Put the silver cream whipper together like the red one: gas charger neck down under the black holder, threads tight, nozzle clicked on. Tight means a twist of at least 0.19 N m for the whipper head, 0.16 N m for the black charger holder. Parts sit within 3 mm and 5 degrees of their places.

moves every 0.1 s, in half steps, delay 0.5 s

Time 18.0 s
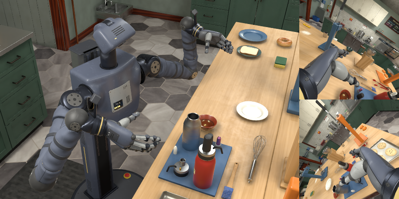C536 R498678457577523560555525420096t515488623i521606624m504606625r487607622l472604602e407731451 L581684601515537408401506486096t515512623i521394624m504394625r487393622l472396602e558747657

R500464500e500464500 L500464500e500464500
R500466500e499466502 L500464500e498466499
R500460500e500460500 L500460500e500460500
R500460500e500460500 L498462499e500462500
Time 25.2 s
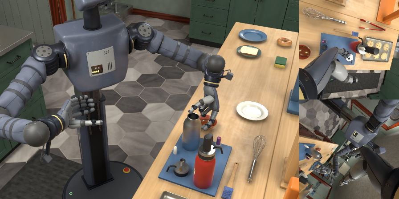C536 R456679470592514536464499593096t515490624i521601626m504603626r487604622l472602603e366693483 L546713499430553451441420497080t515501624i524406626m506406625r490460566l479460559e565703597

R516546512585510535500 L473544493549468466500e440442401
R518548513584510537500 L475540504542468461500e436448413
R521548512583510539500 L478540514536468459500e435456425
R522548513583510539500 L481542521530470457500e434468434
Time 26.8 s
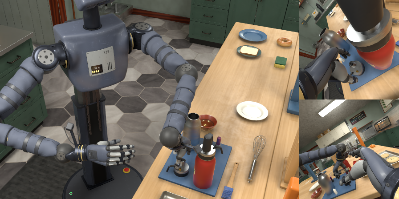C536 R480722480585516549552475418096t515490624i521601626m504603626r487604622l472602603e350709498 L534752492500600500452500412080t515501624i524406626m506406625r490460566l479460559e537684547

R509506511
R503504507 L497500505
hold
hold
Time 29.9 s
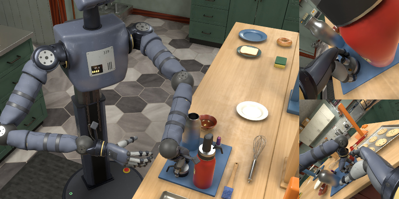C536 R494731489584517551552500414096t515490624i521601626m504603626r487604622l472602603e360720499 L534766493500600500452500412059t515492624i524417625m506419625r490460566l479460559e533692546

R573528571 L510402517498528499500r500500497l501499498e527432510
R581530576 L516396526500540500500m500518495r500500497l500500498
R582530578e595556545 L521400539500548500500e534388529
R577530574 L522408555500550500500t503462491r500499497l500500498e530368541
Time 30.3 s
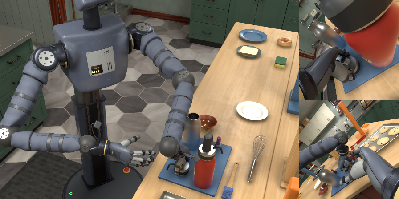C536 R497733492584517551552500415096t515490624i521601626m504603626r487604622l472602603e363724500 L534762493500600500451500413055t515489624i524418625m506420625r490460562l478460556e534691547

R567526564i500502499 L525416569500546500500e533388560
R555520554 L522426579502544501500e542424576
R538516539 L524440591503540500500r500499499l500499499e546454584
R522510525 L524454595501532498500e545472588
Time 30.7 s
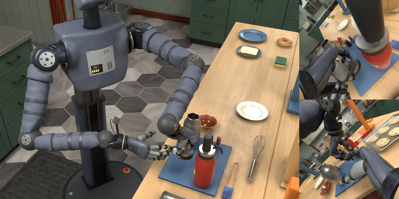C536 R517740508584517551552500415096t515490624i521601626m504603626r487604622l472602603e383742514 L538738498500600499427500431055t514490624i523419625m506421625r490460559l479459553e546668554

R508506513 L517474588500522500500e535486579
L510490573502514501500r499498499
L505504545503508500500
R496500499502500501500 L502510521
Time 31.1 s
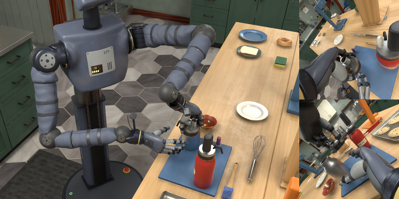C536 R529744519584517551552500415095t515491624i521599626m504603626r487604622l472602603e395748523 L543723512500600499410500457055t514489624i523419625m506420625r490459557l479459552e553650567

L499508509
hold
R498500503 L496500502500500500500
L496498502
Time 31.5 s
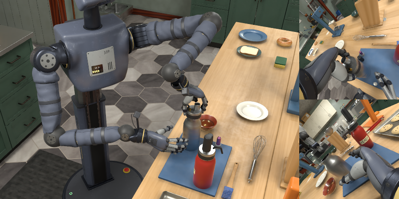C536 R531745522584517551552500414095t515491624i521599626m504603626r487604622l472602603e398750526 L547718530500600499404500471055t514489624i523419625m506420625r490458556l478458551e563645587

hold
R503502507
R510504510
R522506518498500499500
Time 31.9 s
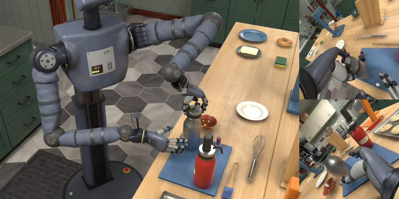C536 R531745521584517551552501414095t515490624i521599626m504603626r487604622l472602603e398749526 L548720531500600500404500472055t514489624i523419625m506420625r490457556l478458551e564646589

R530506524t500505501i500501499m500496500r500496500l500499501
R535508527t500506501r500495500
R536508528i500501499m500496500r500495500
R533508526t500504500m500495500r500495500l500497501
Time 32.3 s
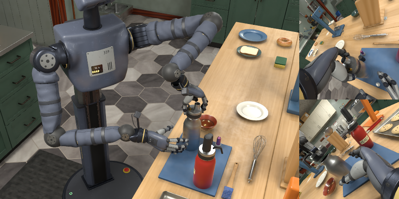C536 R533745522584517551552501414095t515490624i521599626m504603626r487604622l472602603e399750527 L547720531500600500404500472055t514489624i523419625m506420625r490457556l478458551e564646589

R527506521r500495500l500497502
R518504515t500503499i500504498m500495500r500495500
R509504511t500503500i500509498m500495500r500495500l500501500
Rt500504500m500495500r500495500l500499500
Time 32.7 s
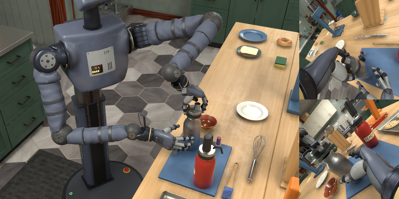C536 R541747527584517551552500414086t515496625i521596627m504599625r488599622l472601604e407751532 L548720531500600500404500472055t514489624i523419625m506420625r490457556l478458551e564646589

R498502503t500505500m500495500r500495500l501498501
Rm500500499r500495500l501496502
Rt499500500r500502500l500497501
Rt500513501i500495502m500496500 Lt504463491
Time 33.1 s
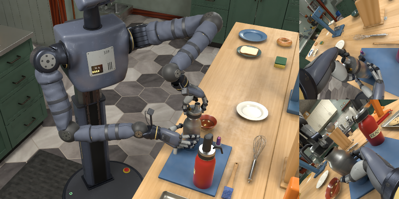C536 R546748530584517551552500414080t515499625i521595627m504594625r488594622l472599605e412751535 L548720531500600500404500472055t514489624i523419625m506420625r490457556l478458551e564646589

Rt501528499i500487503m500492500
Rt502537495i500482503m500489499r500499500
Rt501533495m500486499r500494500
Rt501533495i500486502m500484499r500493500l500499501
hold
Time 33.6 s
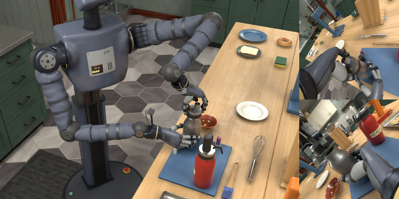C536 R546748530584517551552500414078t515503625i521601626m504592625r488591622l473594607e412751536 L548720531500600500404500472055t515489624i523419625m506420625r490457556l478458551e564646589

R497500500t501533494r500493500
hold
R497502500
hold
hold
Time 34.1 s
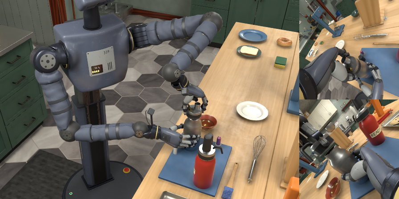C536 R546748530584517551552500414071t516508625i521595627m504592625r487592621l472593608e412751536 L548720531500600500404500472055t516489624i523418625m506421625r490457556l478458551e564646589

hold
L499504502
L499508502501500498500
L498514503
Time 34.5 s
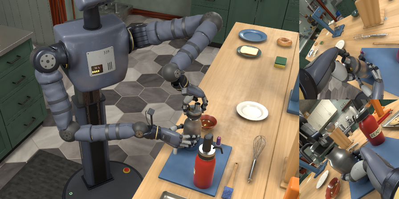C536 R546748530584517551552500414071t516507625i521594628m504592625r487591621l472592608e412751535 L547720531500600500404500472055t516489624i523418625m506421625r490457556l478458551e564646589

Rt500534494i499488501r501495500 L498518503
L499518502
L499514502
L498510503
L496506502500502500500
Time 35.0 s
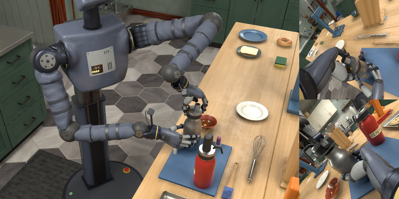C536 R546748530584517551552500414071t516507625i521594628m504592625r487591621l472592608e412751535 L548721531501600500404501472055t516489624i523418625m506421625r490457556l478458551e564647589

L499504502500516500500
R499500502500500500500 L500504500500536500500t501463491m500517496
Rt499534495m501485498r500493500 L502504501500564500500e510502534
L502506501500590500500
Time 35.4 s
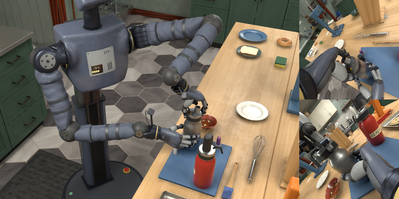C536 R546748530584517551552500414070t516507625i520593627m504592625r488591621l472592608e412751535 L548724531501600500404501472055t516489624i523419625m506421625r490457556l478458551e564648588

L502506501500602500500e529538591
L503504502500606500500
R499502502 L504504501498606499500
L501504498498604499500e503534593
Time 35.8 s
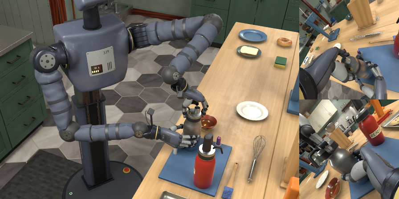C536 R546748530584517551552499414071t516507625i520593627m504592625r488591621l472592608e412751536 L548725531501600500400501500055t515489624i523419625m506421625r490457556l478458551e566648594

L498504499498594499500
L498504499500584500500
L501504498500578500500
L501504498500572500500
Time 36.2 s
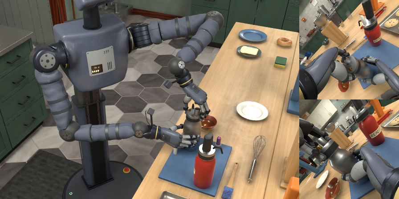C536 R546748530584518551552499414071t515507625i520593627m504592625r487591621l472592608e412750536 L549725530501600500429500570055t514490624i523419625m506421625r490457556l478458551e571657618

L498504499500568500500
L498504499500568500500e507516476
Ri501490501r501494500 L498504499500572500500e510526468
L498504499499576502500e512528452
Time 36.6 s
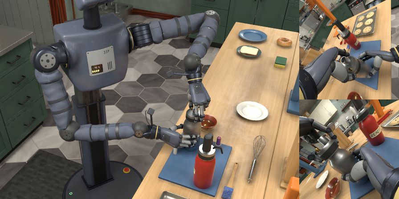C536 R546748530584517551552499414071t515507625i520593627m504592625r487591621l472592608e412751536 L549725530501600500487500599055t515489624i523419625m506420625r490457556l478458551e570662632

L497504500500580500500e513526433
L497506500500592500500
L496506499502604501500
L494504498502608501500
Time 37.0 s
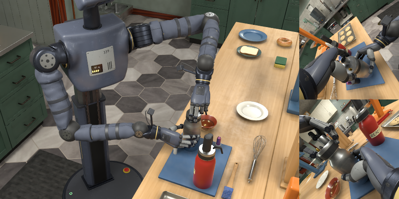C536 R546748530584517551552499414071t515507625i520593627m504592625r487591621l472592608e412751536 L548725529501600499539500592055t515489624i524418625m506420625r490457556l478458551e571666632

L494504501501608498500e496504377
L493504503501608498500
L495504504501610498500e480490383
L496504502501610498500
